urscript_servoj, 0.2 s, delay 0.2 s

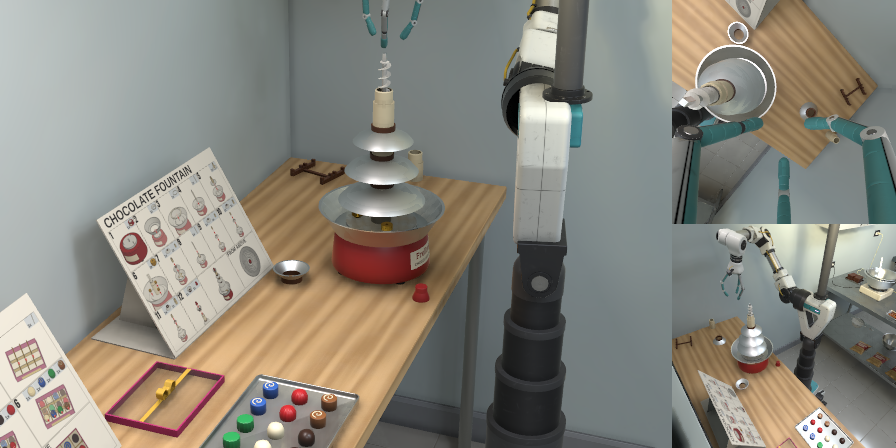R joints 11 135 13 104 -49 97 -70, 348 -358 492, 7 -14 -99, -4 -99 14, 61, tips 0 -37 200, 32 18 199, -32 18 200. Torso joints 388. Base. Camera 104 1889 1078, 14 -90 -42, -99 -16 0
servoj([0.1952, 2.3634, 0.2225, 1.8163, -0.8615, 1.6870, -1.2292])
rq_move(166)
set_thumb([0.000, -0.037, 0.200])
set_index([0.032, 0.018, 0.199])
set_middle([-0.032, 0.018, 0.200])
set_torso([0.388])
set_base([0.000, 0.000, 0.0000])

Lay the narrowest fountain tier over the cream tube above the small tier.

servoj([0.2267, 2.3314, 0.0300, 1.8579, -0.9280, 1.5889, -0.8627])
rq_move(165)
set_thumb([0.000, -0.038, 0.200])
set_index([0.032, 0.019, 0.199])
